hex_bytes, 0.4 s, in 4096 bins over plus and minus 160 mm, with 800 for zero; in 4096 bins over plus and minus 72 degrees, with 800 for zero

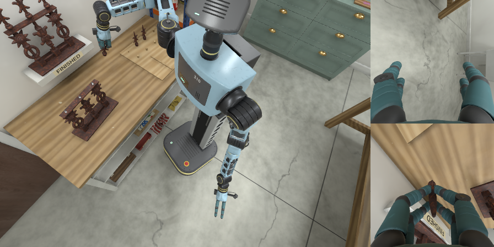R -425 768 852, -29 96 5, 46 18 -87, 0, tips 19 -7 130, 19 8 131, -19 8 130, -19 -7 131. L 307 1209 -8, 2 70 -72, -38 -66 -65, 112, tips 19 66 131, 19 -66 131, -19 -66 131, -19 66 131. Base. Camera 1827, 6 90 43, 100 -7 0

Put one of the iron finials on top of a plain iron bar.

430B8B6B28147E38F8FFF8008008008008008008008008008008008007FC802802800800800000800800800800800800800800800800800800800800800
